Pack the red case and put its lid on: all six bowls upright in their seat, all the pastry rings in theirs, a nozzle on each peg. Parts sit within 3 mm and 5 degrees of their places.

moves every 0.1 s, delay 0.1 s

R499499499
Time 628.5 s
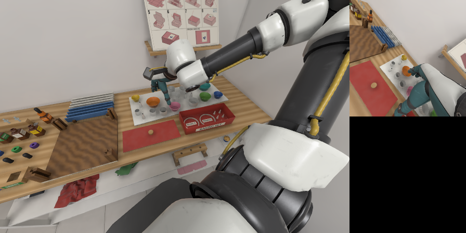C548 R488583356500600500437500578096t515488623i521606624m504606625r487607622l472604602e575502314

R499498500
R500497503501500500500
R501494509502501501500
R503491515504501502500
R505488522505501503500
R508486528506502503500
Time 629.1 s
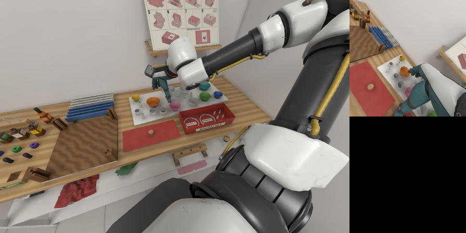C548 R488582359499600502438497578096t515488623i521606624m504606625r487607622l472604602e577504314

R512484534507503503500
R517484538507504503500
R522485541507505503500
R527488544507506503500
R531492544507507502500
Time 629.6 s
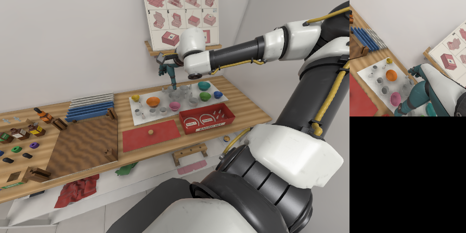C548 R496575377493599514442485580096t515488623i521606624m504606625r487607622l472604602e586517316

R535497544506507501500
R539503542504508501500
R540511539502508500500
R541519536501508500500
R539525531499507499500
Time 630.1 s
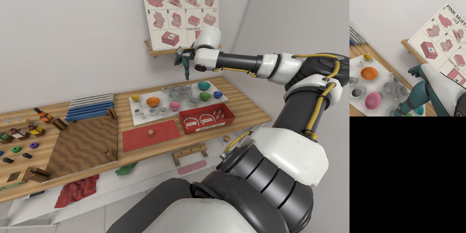C548 R514575400493597522453477585096t515488623i521606624m504606625r487607622l472604602e593541318

R536533526497507498500e498551502
R532537521495506498500e493545502
R527541516494505498500
R521543510493503498500
R516543506493502498500
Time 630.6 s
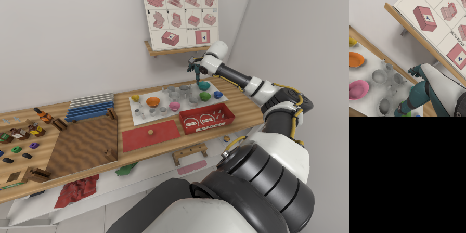C549 R532593413497599516463484591096t515488623i521606624m504606625r487607622l472604602e591567320

R512540503493501498500
R508536500493500498500
R504532498494500499500
R502525497495500499500
R500518497496500499500
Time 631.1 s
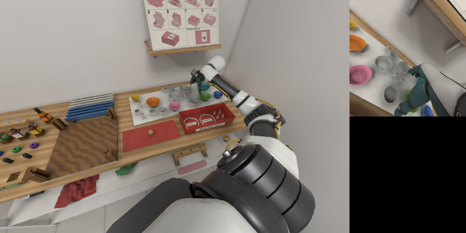C549 R538613414499600504464496593096t515488623i521606624m504606625r487607622l472604602e584583320

R500510497
hold
R500500498500499500500
hold
hold
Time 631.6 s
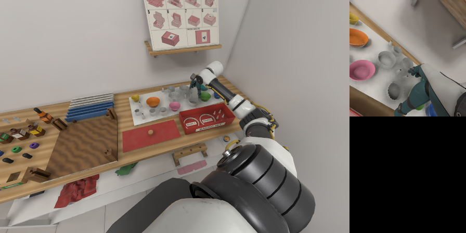C549 R538619413500600500463500593096t515488623i521606624m504606625r487607622l472604602e582587320

hold
hold
R499497499
R499496498
R499496497
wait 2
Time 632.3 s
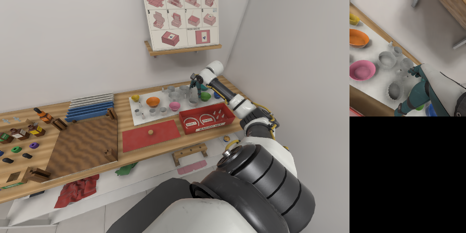C549 R538619413500600500463500593096t515488623i521606624m504606625r487607622l472604602e582587320

hold
Rt500499500i500501500
Rt500494498i500507497m500504498r500502499
Rt500486493i500515492m500511494r500508496l500504497
Rt502481488i500522485m500517489r500516490l499511492
Rt501482486m500516487r500518487l499515488
Rt499489490i500511490m500510491r500512491l498515486
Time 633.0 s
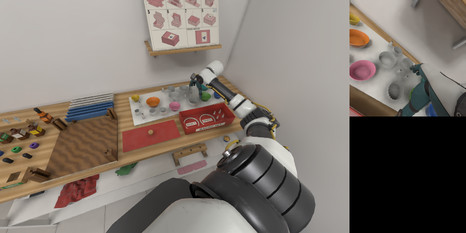C549 R538619413500600500463500593096t516472615i521622616m504620617r487618615l472610598e583587320

Rt499495495i500505494m500508493r500507494
Rt499498497r500506495
Rr500504496l499504496
B500499500
Rl499504496 B499495502
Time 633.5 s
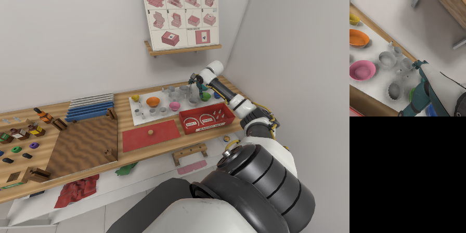C549 R538619413500600500463500593096t515464606i521630607m504630608r487630605l470621588e583587320

Rl499503496 B497488504
B496481506
B495475507
Rl500501499 B494470509
B493466510
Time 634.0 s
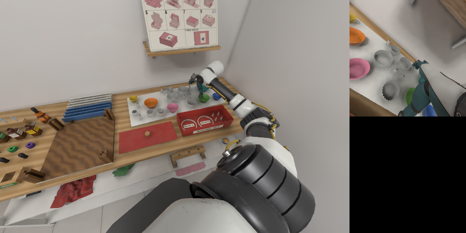C548 R539619414500600500463500593096t515464606i521630607m504630608r487631604l469625584e582587319

B493462511
B492460512
B492458513
B492459513
B492459513
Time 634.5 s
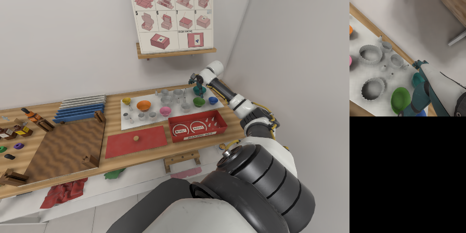C548 R538619413500600500463500593096t515464606i521630607m504630608r487631604l469625583e581587318

B492460512
B492463511
B493468510
B495472508
B496477507
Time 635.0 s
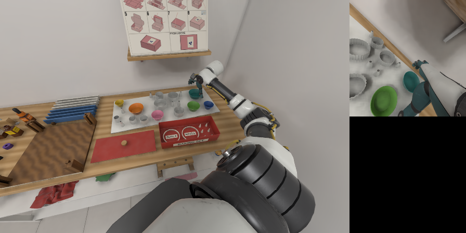C549 R537619413500600500463500593096t515464606i521630607m504630608r487631604l469625583e581587318

B497484505
B498490503
hold
hold
R499498499t500501501i500499501m500499501r500499501l501499502
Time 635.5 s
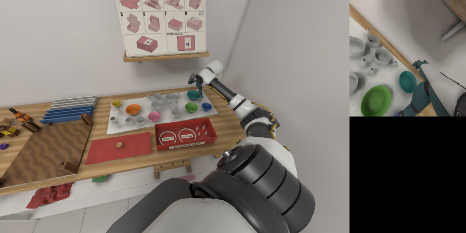C549 R537619413500600500463500593096t515464606i521630607m504630608r487631604l469625583e582586319

R501498505500501500500t500509508i500488510m500488510r500488510l503490511
R503499512500503500500t500509509i500498502m500499501r500494505l501496505
R504499519500505500500t500508506i500496502m500498500r500495504l501497504
R503500523500505500500t500501501i500495504m500495504r500496503l501497503
R502502521500505500500i500496504m500496504l501496504
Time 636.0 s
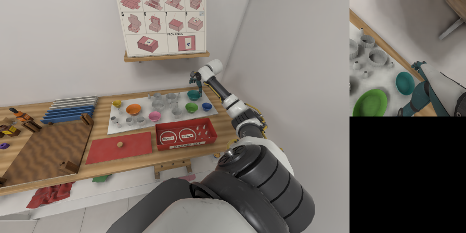C549 R539619419500600500467500594096t515472614i521624611m504626611r487623611l471619590e576591322

R502506519501504499500t500499500i500496503m500497504
R503511521501505499500t500502501i500497502m500497502
R504516524501506500500t500503502
R503519521501506500500t500503502i500499501m500498501
R502521516501504499500t500511505i500493503m500495502
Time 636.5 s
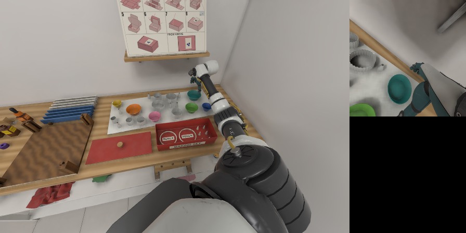C549 R541625431499600500476500597096t515474615i521618617m504619617r487619614l472616594e559594329

R501519509t500501501i500499500m500499501
R501516504i500501499
R501513500501501500500t500496498m500502499
R501511499
R500507498
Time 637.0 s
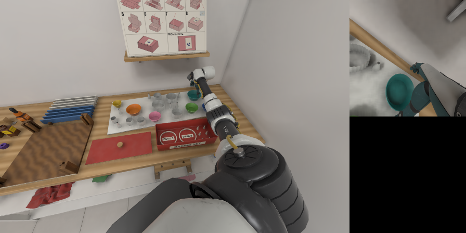C549 R541634435500600500479500598096t515476616i521617617m504618618r487619614l472615594e551594331

hold
hold
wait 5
R501497498
hold
hold
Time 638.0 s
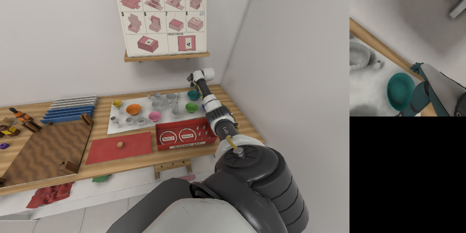C549 R541636435500600500479500598096t515476616i521618617m504618618r487619614l472615594e551595331

hold
R501504499
R502510500
R501517499
R500519498
R500516498
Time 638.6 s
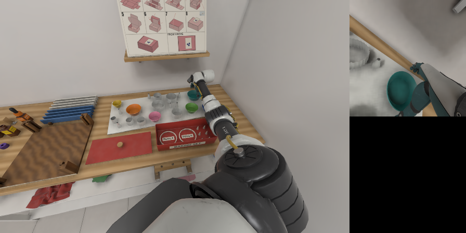C549 R542640435500600500479500598096t515476616i521618616m504618618r487619614l472615594e549595331

R501509498
R500502498
hold
hold
hold
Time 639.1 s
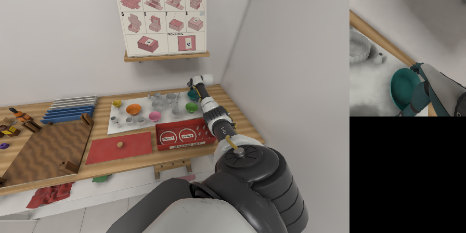C549 R542645435500600500479500598096t515476616i521618616m504618618r487619614l472615594e548595331

Rt500505503i500497503m500496503r500495503l500495504
hold
Ri500495503m500495503r500496503l500495504
Ri500493504m500495503r500496503l500495503
Ri500494504m500495503r500496503l500495503
Rt500501501i500495503m500496503r500495503l500495503
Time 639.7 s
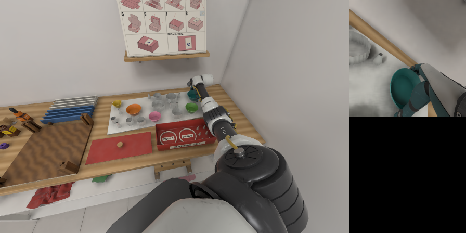C549 R542645435500600500479500598096t515481619i521612621m504612622r487613618l472608600e548595331

Rt500497498i500499500m500495503r500494503l500496503
Rm500495502r500494502
Rm500494501r500495501
Rm500495500r500495500
Rt500499500m500495500r500495500l500499501
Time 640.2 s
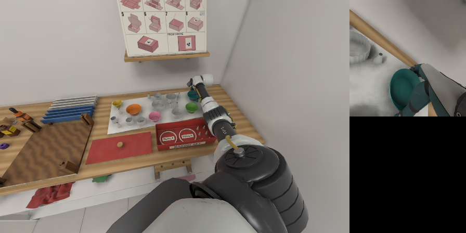C549 R542645435500600500479500598096t515478617i521610622m504604625r488604622l472603603e548595331

Rm500495500r500495500
Rm500495500r500495500
Rm500495500r500495500l500496502
Rm500495500r500495500l500496502
Rm500495500r500495500l500496502
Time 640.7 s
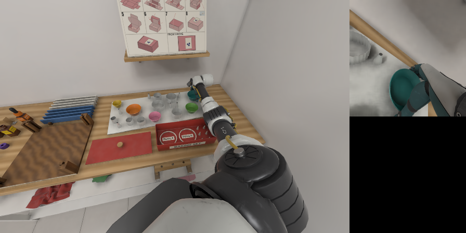C549 R542645435500600500479500598096t515478618i521610622m504597625r488596622l472599605e548595331

Rm500495500r500495500l500495502
Rt500503501m500499500r500503500l500501499
Rt500508503i500497501r500505500
Rt500512504i500495502m500499500
R500495498t499509503m500496500
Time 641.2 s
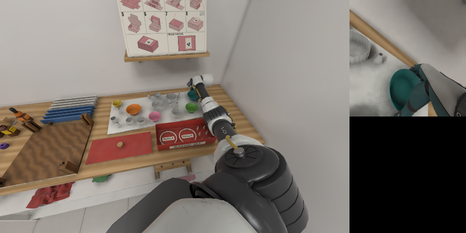C549 R542645435500600500479500598096t516481619i521609622m504595625r488596622l473594607e548595331

R500490498t499505502i500496501m500493500
R500483498
R500478498500500500500
R500477497
R500477498
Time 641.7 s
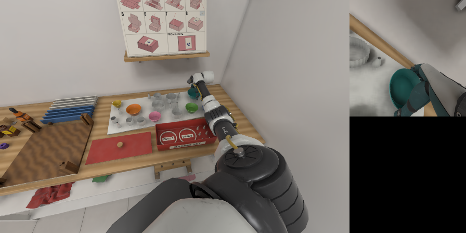C549 R542639435500600500479500598096t516484620i521608622m504597625r488597622l473594607e549595331

R500478498
R500479498
R500483498
Rt498503500
hold
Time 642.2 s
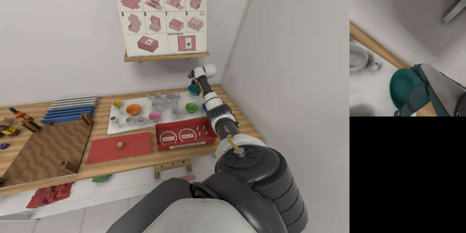C549 R542631435500600500479500598096t516484620i521608622m504597625r488597622l473594607e551593332

hold
hold
hold
B501505497
B503516492
B505529487
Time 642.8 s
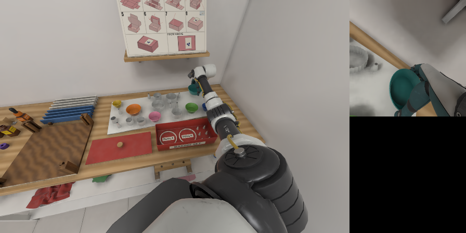C549 R542631435500600500479500598096t515484620i521607622m504596625r488597622l473594607e550593331

R495494495 B507540482
B509548478
B511556475
B513561473
B513563471
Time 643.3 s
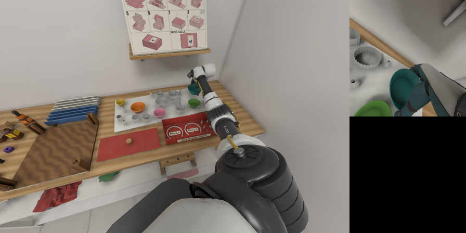C549 R541630435500600500479500598096t515484620i521607622m504596625r488597622l473595607e550593332

B513562471
B512560471
B511556473
Rt500503501i499497501m501493500 B510550477
B508541482
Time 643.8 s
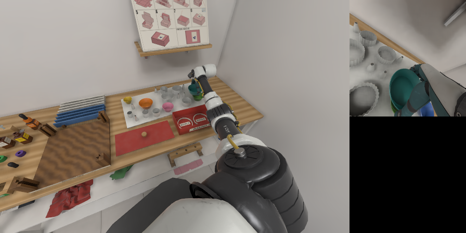C548 R542631435500600500479500598096t515484620i521607622m504596625r488597622l473595607e551592332

B506532485
B504520490
B502509496
hold
hold
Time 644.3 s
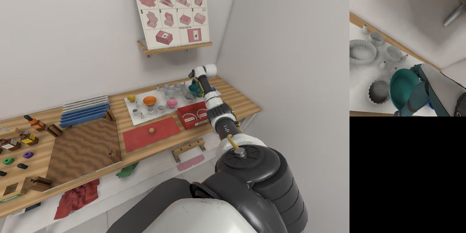C548 R543630436500600500479500598096t515483620i521607623m504596625r488597622l473595607e553592333

hold
hold
hold
hold
hold
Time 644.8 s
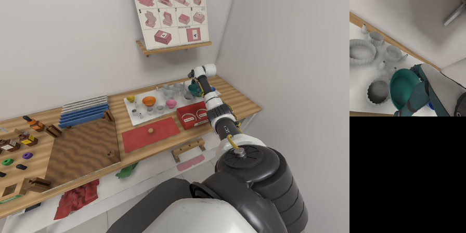C549 R542631435500600500479500598096t515483620i521607623m504596625r488597622l473595607e551593332

hold
R500492497
R499485493500501500500
R497479485500504500500
R495478476500507500500
